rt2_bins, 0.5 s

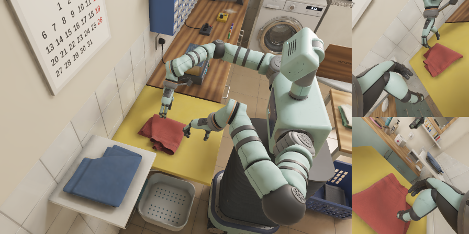R 556 18 1000, 2 7 -100, 20 98 7, 51, tips 13 8 104, 18 71 105, 4 71 105. L 403 203 1103, 1 0 -100, -99 12 -1, 50, tips 13 -8 105, 18 -71 105, 4 -71 105. Base. Camera 410 744 1810, 9 -65 -75, -98 -19 4

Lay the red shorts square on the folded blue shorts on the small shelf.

0 128 99 122 128 128 128 93 128 128 128 128 128 128 128 128 128 128 128 128 128 128 128 96 128 128 128 128 128 128 128 128 128 128 128 128
